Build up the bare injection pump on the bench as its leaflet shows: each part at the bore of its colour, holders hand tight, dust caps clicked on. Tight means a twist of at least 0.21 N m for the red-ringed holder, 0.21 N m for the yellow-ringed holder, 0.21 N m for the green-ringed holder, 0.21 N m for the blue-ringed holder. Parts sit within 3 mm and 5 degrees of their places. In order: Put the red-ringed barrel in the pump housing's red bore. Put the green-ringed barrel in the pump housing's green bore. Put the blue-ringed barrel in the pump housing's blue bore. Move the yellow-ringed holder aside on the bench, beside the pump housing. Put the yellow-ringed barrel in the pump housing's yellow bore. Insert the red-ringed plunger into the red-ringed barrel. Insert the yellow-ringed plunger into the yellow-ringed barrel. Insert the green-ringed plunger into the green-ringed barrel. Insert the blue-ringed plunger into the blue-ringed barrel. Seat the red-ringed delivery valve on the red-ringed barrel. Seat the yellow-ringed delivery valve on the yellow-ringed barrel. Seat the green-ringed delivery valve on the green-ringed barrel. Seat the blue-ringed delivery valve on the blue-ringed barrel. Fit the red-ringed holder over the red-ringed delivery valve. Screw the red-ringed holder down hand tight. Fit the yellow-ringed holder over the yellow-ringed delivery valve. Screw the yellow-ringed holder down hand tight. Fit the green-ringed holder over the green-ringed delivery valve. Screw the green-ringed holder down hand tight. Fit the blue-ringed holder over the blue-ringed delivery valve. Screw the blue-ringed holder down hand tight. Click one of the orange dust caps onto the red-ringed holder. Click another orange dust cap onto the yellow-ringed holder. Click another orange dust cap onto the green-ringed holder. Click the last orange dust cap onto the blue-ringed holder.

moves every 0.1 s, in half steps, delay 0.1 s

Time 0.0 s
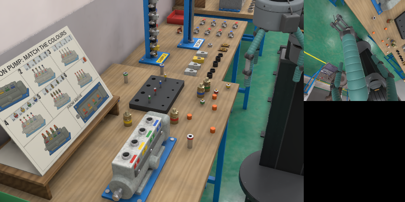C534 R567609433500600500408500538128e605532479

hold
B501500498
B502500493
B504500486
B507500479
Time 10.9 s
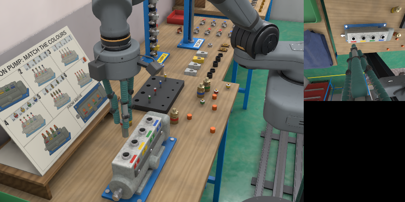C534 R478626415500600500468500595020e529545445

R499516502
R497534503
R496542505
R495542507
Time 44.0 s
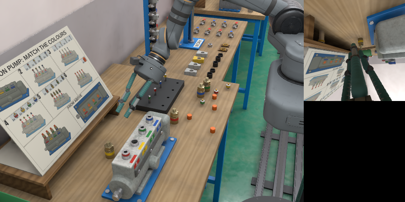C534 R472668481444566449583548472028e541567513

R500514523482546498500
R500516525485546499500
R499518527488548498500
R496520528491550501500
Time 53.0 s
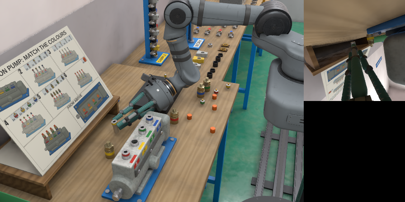C534 R466678479418535454558547434024e519593513

R489514488495488509500
R494512494496494505500
R498508499499498502500
hold
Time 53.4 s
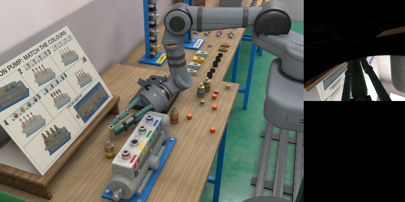C534 R463682476422528445561548438024e520601516

hold
hold
R500502500
R500504500
R500506500
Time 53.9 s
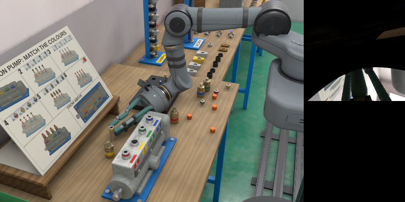C534 R464682476422529445561549438024e520602516

R500506500500500500515
R500504500500500500505
hold
hold
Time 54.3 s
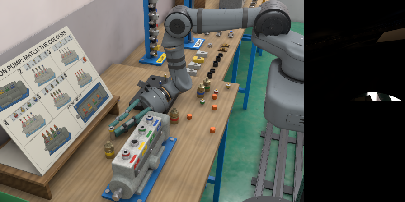C534 R463683476422528445561549438030e520602516

hold
hold
R512490508504496501500
R523482514508488501504
R521474514520478505500
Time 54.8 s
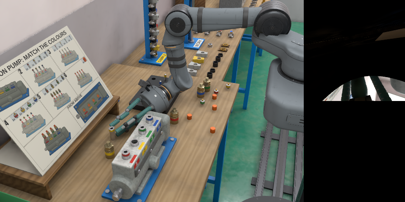C534 R466681477424530443563551442031e521599519

R514472507531468509500
R509474503536462513500
R508478503534460516500
R506482502534460518500
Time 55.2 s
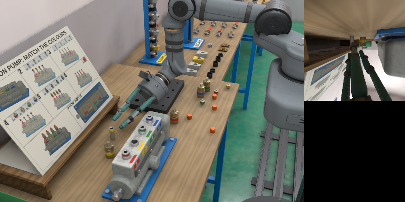C534 R468676478435538434569565470033e524590523

R504484501534462518500
R503488499534462518500
R501488498534462518500
R499490497534462518500
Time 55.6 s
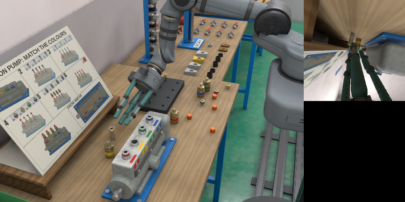C534 R469673479449548429563577508033e525582524

R499490497531462520500
R499490496531460520500
R499492497532460518500
R497492497532462518500
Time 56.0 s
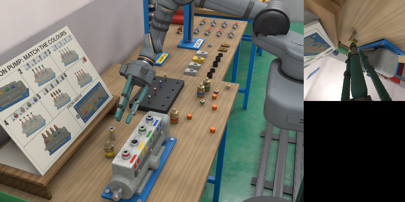C534 R469671478465562430541578548033e524574520

R497494497532462518500
R495494496532460518500
R495494496530458517500
R495496496531458515500
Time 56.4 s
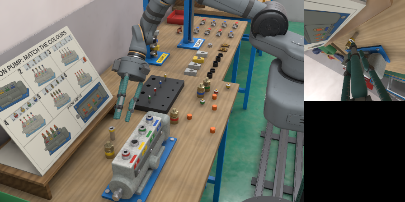C534 R468669477476574437513567573033e522569514

R495496496531458515500
R493496495529458514500
R491496495529458514500
R491498495529456513500
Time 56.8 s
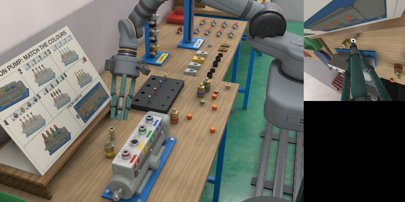C534 R466669477486585449481548585033e520566506

R491498495530456511500
R491500495531456509500
R491500495531456509500
R489500494531456509500
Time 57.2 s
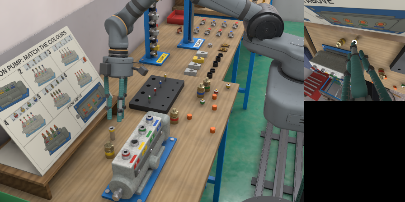C534 R464668476494594466449527582033e517564496

R489500494531458507500
R489500494532458505500
R487502493530458504500
R486506493529460502500
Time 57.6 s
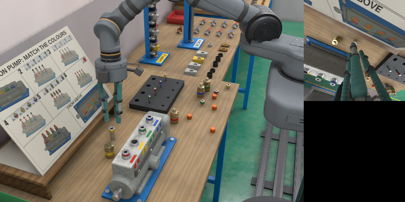C534 R462668475498599484427509568033e515563488

R487508493529466497500
R491506495520480498500
hold
R502500501502498501500
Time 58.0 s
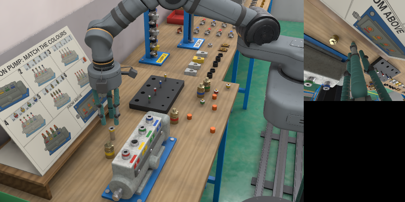C534 R460669474500600500415500552033e511565478

hold
R501504498
R501520498
R502536501
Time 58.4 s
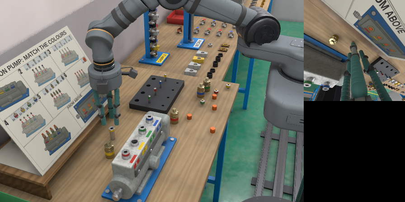C534 R460670474500600500414499551033e511565478

R500536500
R500530500
R500518500
R500510500
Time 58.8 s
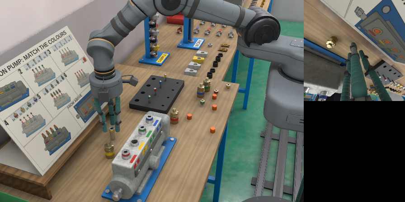C534 R460677474500600500414500551033e509570478

hold
hold
R500500500500500500482
hold
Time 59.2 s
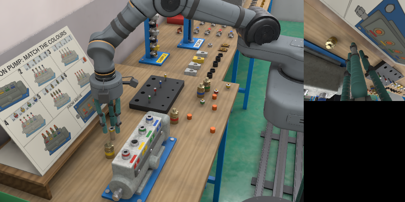C534 R460678474500600500414500552033e509570478

hold
hold
hold
hold
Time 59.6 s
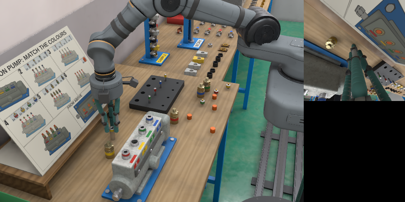C534 R460678474500600500414500552020e509570478

hold
hold
R504470495500504500500
R507438486500508500500e522466497
R518416468500516500500
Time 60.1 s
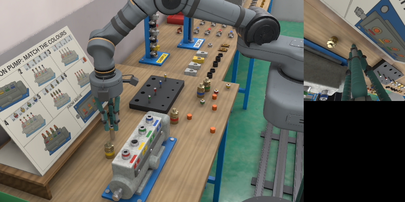C534 R460674473499600500415499553020e510568477

R527412452501526498500
R533414437499532497500
R538420429499534497500
R541426425501534498500
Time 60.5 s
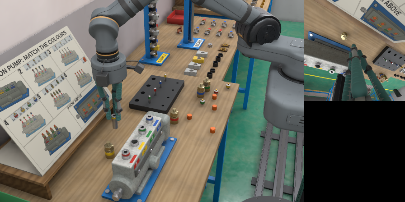C534 R467653460499600500430500571020e520554472

R543432420501532498500
R545444416501532498500
R545454414501532498500
R543472420499528497500
